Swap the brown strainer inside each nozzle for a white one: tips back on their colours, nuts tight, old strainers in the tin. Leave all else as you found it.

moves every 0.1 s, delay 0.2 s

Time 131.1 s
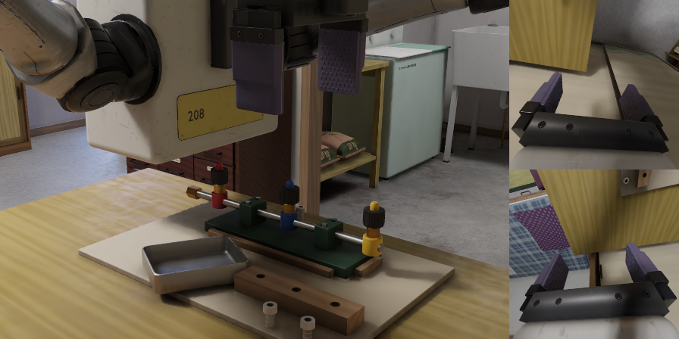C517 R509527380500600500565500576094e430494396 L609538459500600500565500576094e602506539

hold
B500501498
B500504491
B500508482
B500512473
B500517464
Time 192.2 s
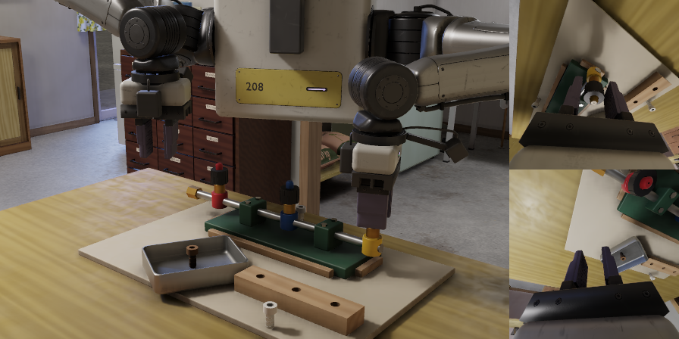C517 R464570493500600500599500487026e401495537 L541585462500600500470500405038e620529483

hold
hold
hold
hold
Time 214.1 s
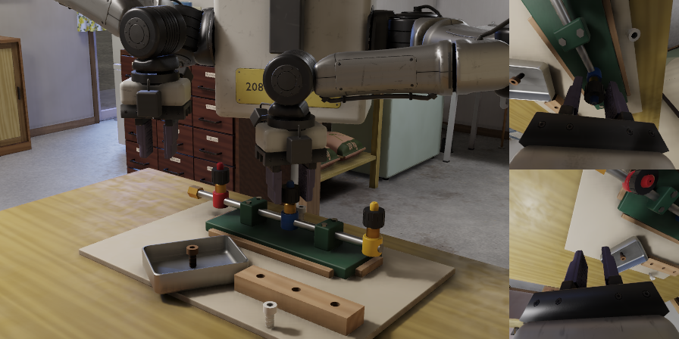C517 R464570493500600500599500487026e401495538 L513585486500600500599500517037e594531474

L500500500500552500500
L500500500500552500500
L500500500500552500500
L500500500500549500500e500499500
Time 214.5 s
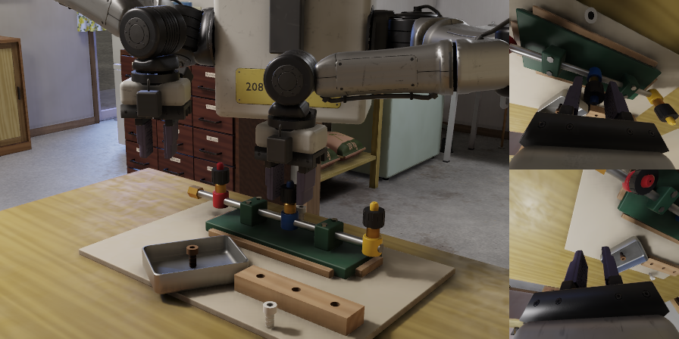C517 R464570494500600500599500487026e401495538 L513585486500600500582500442037e594531474

L500500500500531500500
hold
L500500500
L500500500500500500463
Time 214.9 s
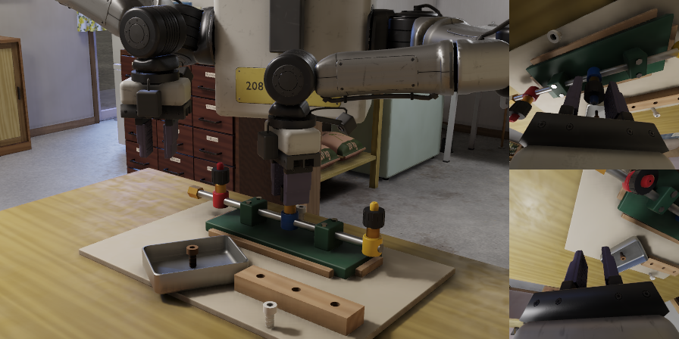C517 R464570493500600500599500487026e401495537 L514585486500600500530500405037e594531474

hold
hold
hold
hold
hold
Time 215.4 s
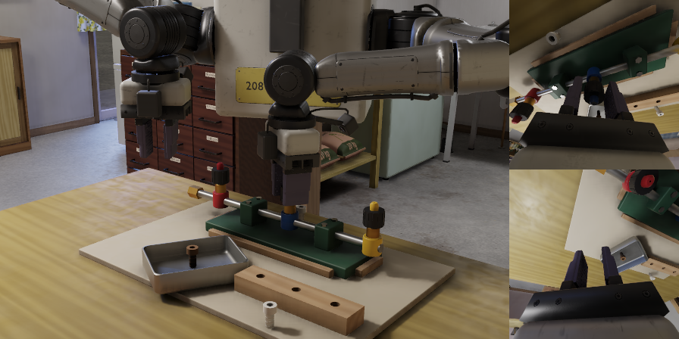C517 R464570493500600500599500487026e401495537 L513585486500600500529500404035e594531474

hold
hold
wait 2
L500499500500478500500
L500499500500457500500
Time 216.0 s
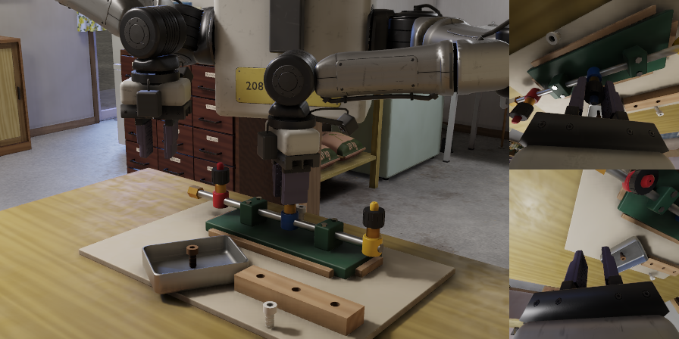C517 R464570493500600500599500487026e401495537 L513585486500600500529500404028e594531474

L500499500500449500500e500499500
L500499500500448500500
L500499500500447500500
L500499500500447500500e500498500
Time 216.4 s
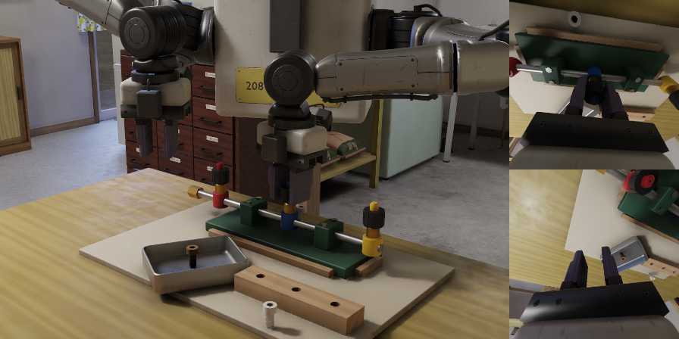C517 R464570493500600500599500487026e401495537 L514585486500600500578500437028e594531474

L500499500500448500500
L500499500500448500500
L500499500500448500500e500498500
L500499500500447500500
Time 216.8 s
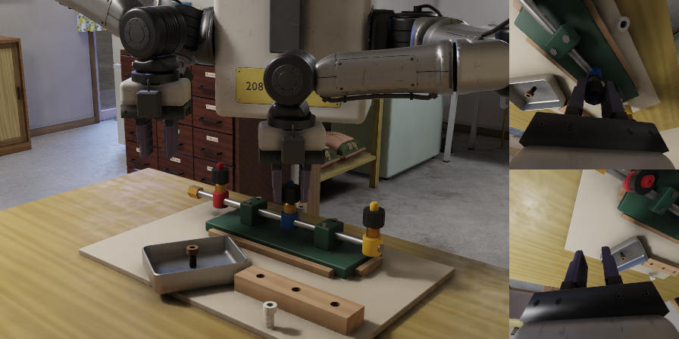C517 R464570493500600500599500487026e401495537 L514585486500600500599500510028e594531474

L500499500500448500500
L500499500500448500500e500498500
L500499500500448500500
L500499500500447500500
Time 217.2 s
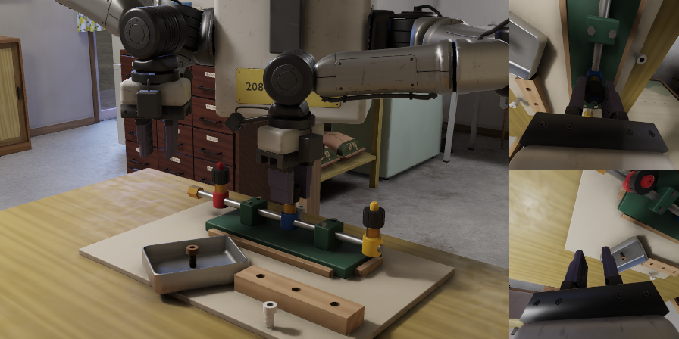C517 R464570494500600500599500487026e401495538 L514585486500600500563500577028e594531474

L500499500500447500500
L500499500500448500500e500497500
L500499500500448500500
L500499500500448500500
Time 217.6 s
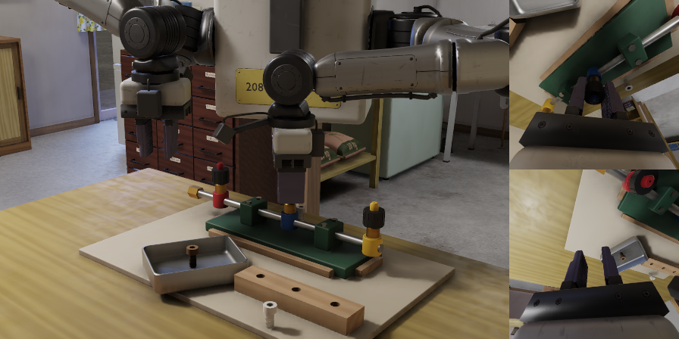C517 R464570493500600500599500487026e401495538 L514585486500600500490500600028e594531474

L500499500500447500500
L500499500500447500500e501499500
L500499500500447500500
L500499500500448500500
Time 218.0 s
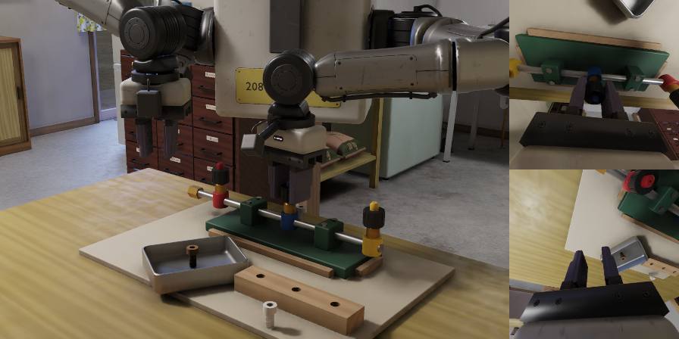C517 R464570494500600500599500487026e401495537 L514585486500600500423500564028e594531474

L500499500500448500500e501498500
L500499500500448500500
L500499500500448500500
L500499500500448500500e501498500
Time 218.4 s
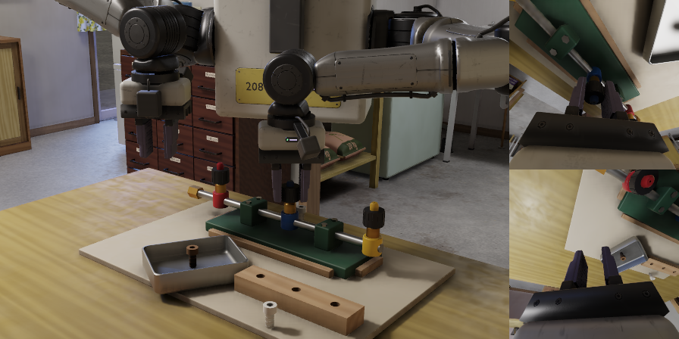C517 R464570494500600500599500487026e401495537 L514585486500600500400500491028e594530474

L500499500500447500500
L500499500500451500510
L500499500500469500500
hold
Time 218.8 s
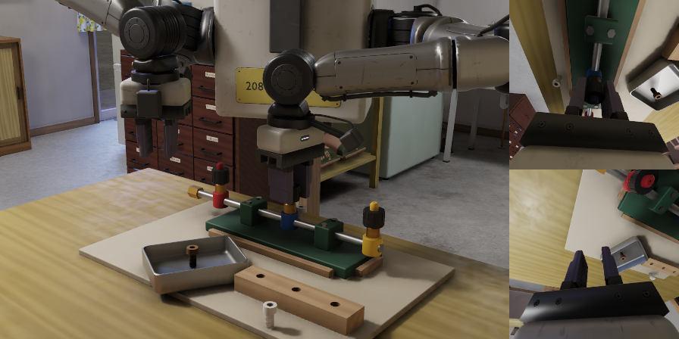C517 R464570493500600500599500487026e401495537 L514585486500600500435500424028e594530474

hold
hold
L500500500
hold
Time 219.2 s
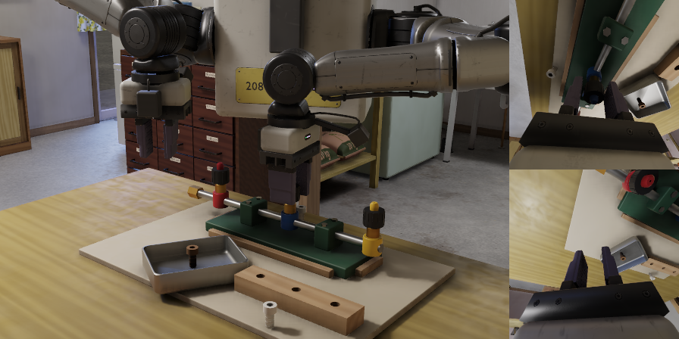C517 R464570493500600500599500487026e401495537 L513585486500600500450500413038e594530474

hold
L500500500500521500500e501498500
L500500500500543500500
L500500500500552500500
L500500500500552500500
L500500500500552500500e501499500
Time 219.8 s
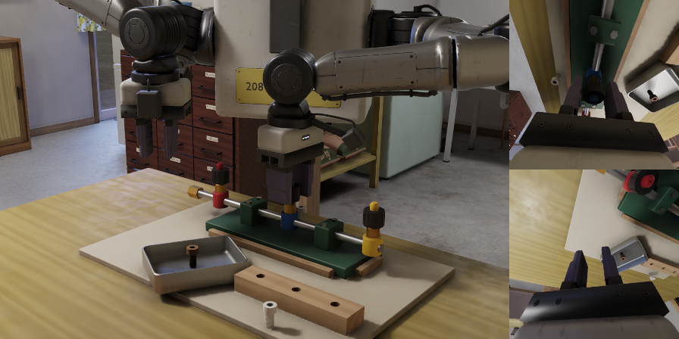C517 R464570493500600500599500487026e401495537 L514585486500600500426500433038e594530474

L500500500500553500500
L500500500500553500500
L500500500500552500500e500500500
L500500500500552500500
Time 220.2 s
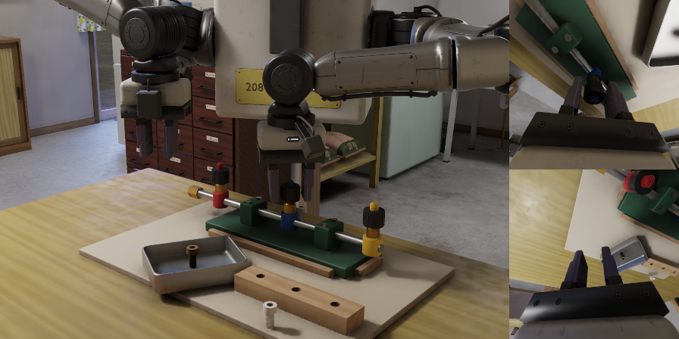C517 R464570493500600500599500487026e401495538 L513585486500600500400500504038e594530474

L500500500500552500500
L500501500500552500500e501499500
L500500500500553500500
L500500500500553500500
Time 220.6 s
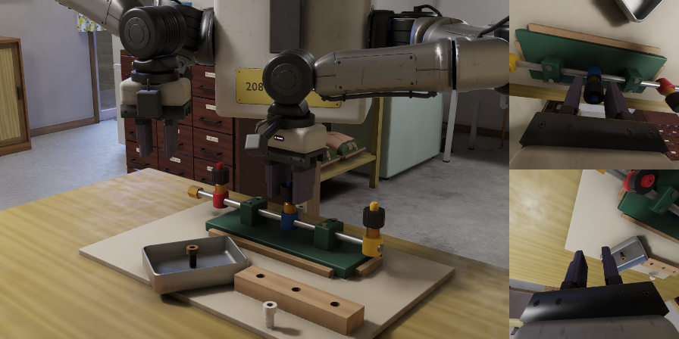C517 R464570493500600500599500487026e401495537 L513585486500600500432500573038e594530474

L500500501500552500500
L500500500500552500500
L500500500500552500500e501498500
L500500500500552500500
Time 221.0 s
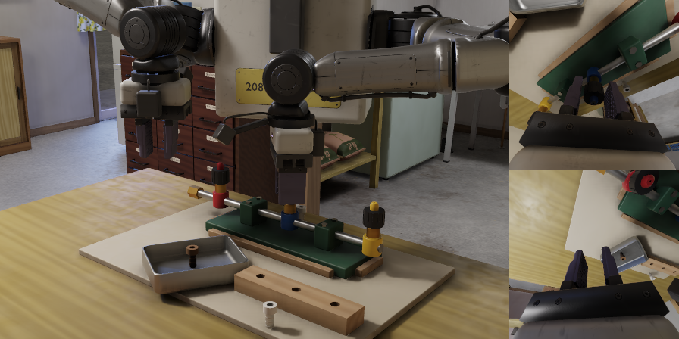C517 R464570493500600500599500487026e401495538 L513585486500600500504500600038e594531474

L500499500500553500500
L500500500500552500500
L500500500500552500500
L500500500500552500500
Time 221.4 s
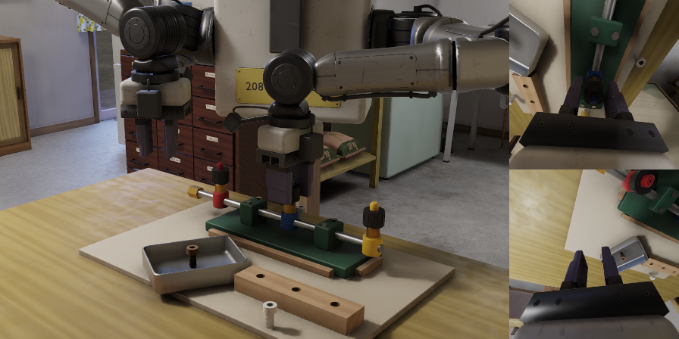C517 R464570493500600500599500487026e401495537 L513585486500600500573500568038e594530474

L500500499500552500500e501498500
L500500499500552500500
L500500500500553500500
L500500501500553500500
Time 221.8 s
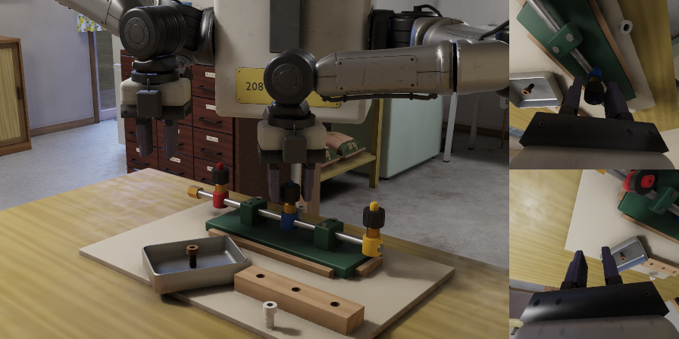C517 R464570494500600500599500487026e401495537 L513585486500600500600500498038e594531474

L500500500499553500500
L500500500499552500500e500498500
L500500500500549499500
L500500500500531499500
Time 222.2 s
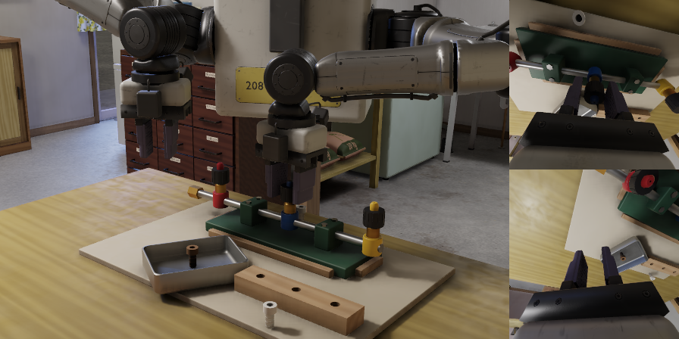C517 R464570493500600500599500487026e401495537 L513585486499600500569500428038e594531474

L500500500500511500500
hold
L500500500500500500463
hold
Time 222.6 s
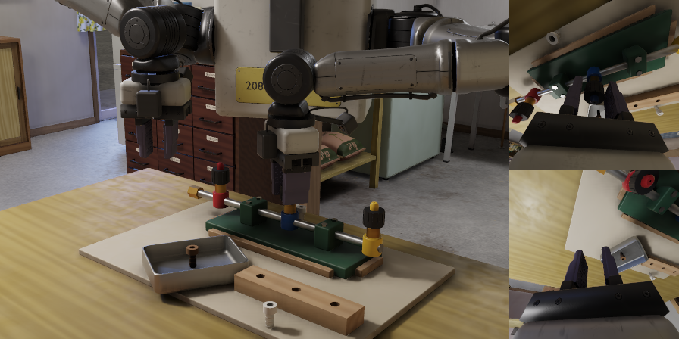C517 R464570493500600500599500487026e401495537 L513585486500600500528500404038e594531474

hold
hold
hold
hold
hold
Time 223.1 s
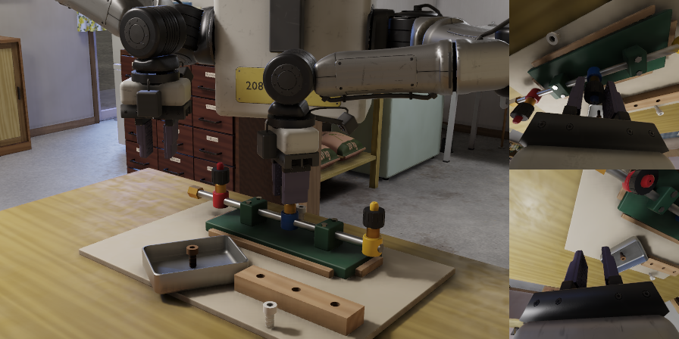C517 R464570493500600500599500487026e401495537 L513585486500600500528500404029e594531474

hold
L500500500500478500500
L500500500500455500500
L500500500500447500500e501499500
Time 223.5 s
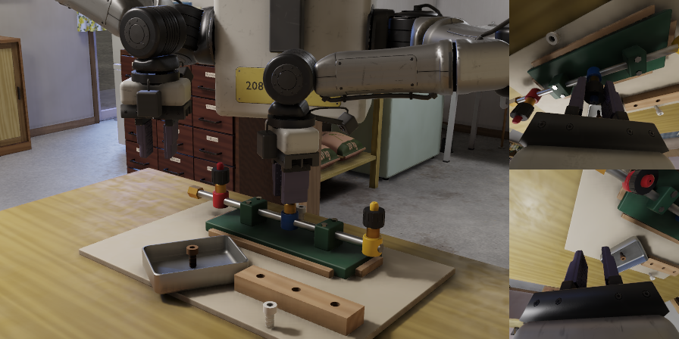C517 R464570493500600500599500487026e401495537 L513585486500600500532500405028e594531474

L500500500500447500500
L500500500500447500500
L500500500500447500500e501497500
L500500500500446500500
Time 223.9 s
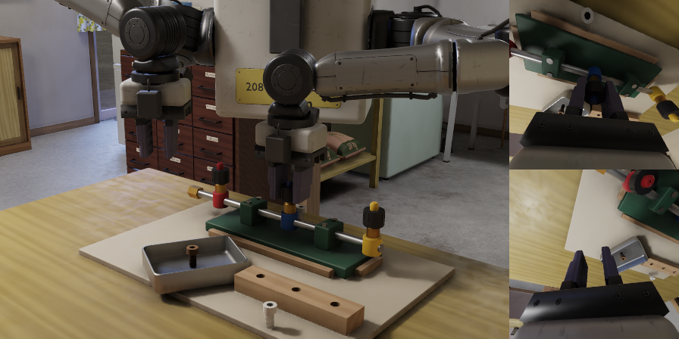C517 R464570493500600500599500487026e401495538 L514585486500600500589500455028e594531474

L500500500500446500500
L500500500500447500500
L500500500500447500500
L500500500500447500500e501497500
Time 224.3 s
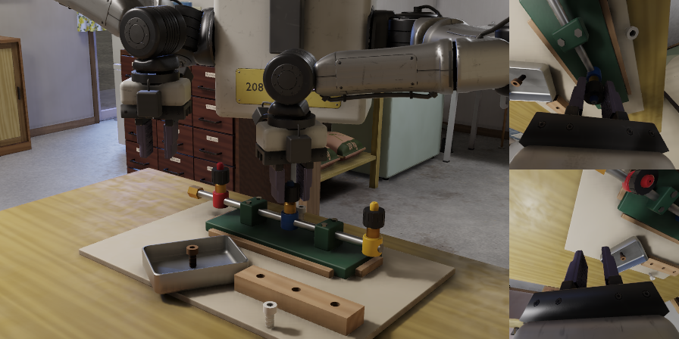C517 R464570493500600500599500487026e401495538 L514585486500600500594500533028e594531474

L500500500500447500500
L500500500500447500500
L500500500500447500500
L500500500500447500500
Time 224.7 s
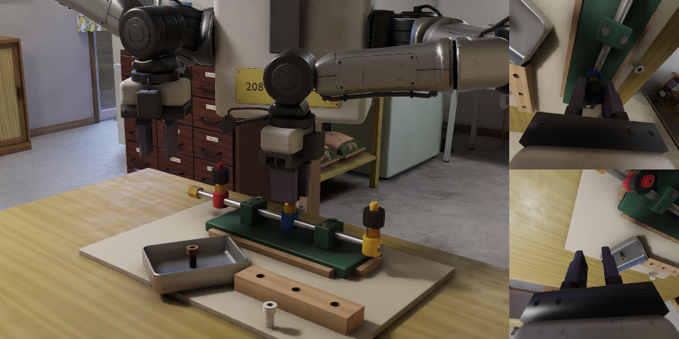C517 R464570493500600500599500487026e401495538 L514585486500600500543500590028e594530474

L500500500500446500500e500498500
L500500500500446500500
L500500500500447500500
L500500500500447500500e500499500
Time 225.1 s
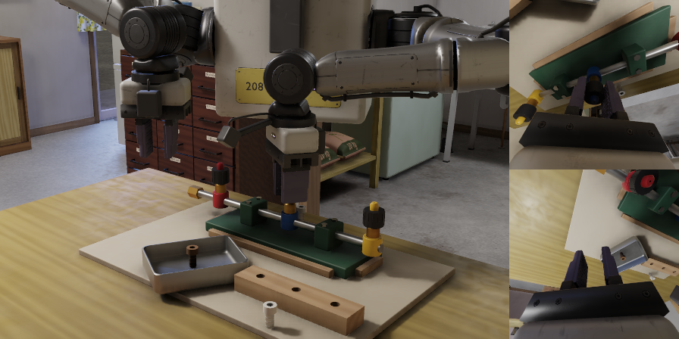C517 R464570493500600500599500487026e401495537 L514585486500600500466500594028e594530474

L500500500500447500500
L500500500500447500500
L500500500500447500500e500498500
L500500500500447500500
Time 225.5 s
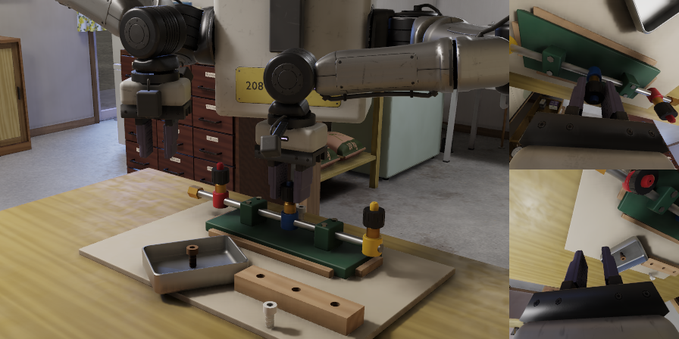C517 R464570493500600500599500487026e401495537 L514585486500600500409500541028e594530474

L500500500500446500500
L500500500500447500500
L500499500500451500500e501498500
L500498500500469500500
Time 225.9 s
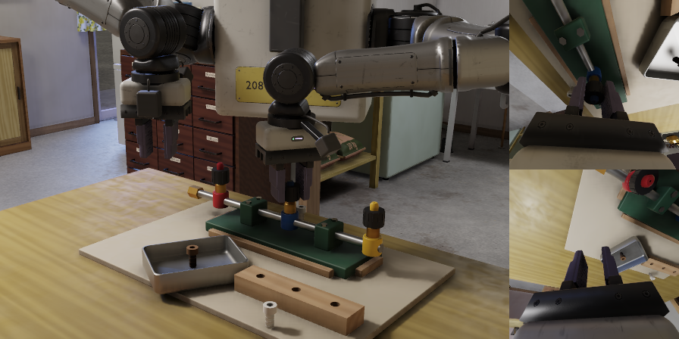C517 R464570493500600500599500487026e401494537 L514584486500600500407500464028e594530474

L500497500500488500500
hold
hold
hold
